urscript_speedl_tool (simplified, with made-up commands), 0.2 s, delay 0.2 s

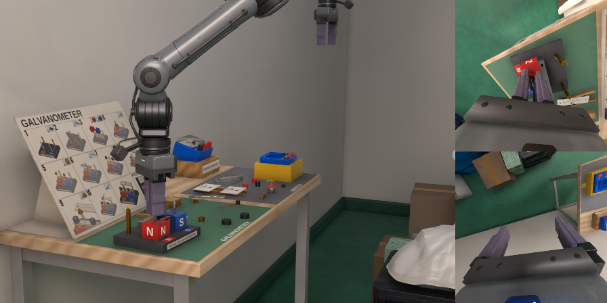R 362 25 2382, 0 100 0, -50 0 -87, 94. L -152 368 1323, 0 100 0, -52 0 85, 15. Base. Camera 452, 0 18 98, 100 -1 0

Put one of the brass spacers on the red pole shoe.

right: speedl(in_tool([0.000, 0.000, 0.000, 0.00, 0.00, 0.00]), a=5)
right: rq_move(0)
left: speedl(in_tool([-0.002, 0.000, 0.017, 0.00, 0.00, 0.00]), a=5)
left: rq_move(254)
set_base([0.000, 0.000, 0.00])
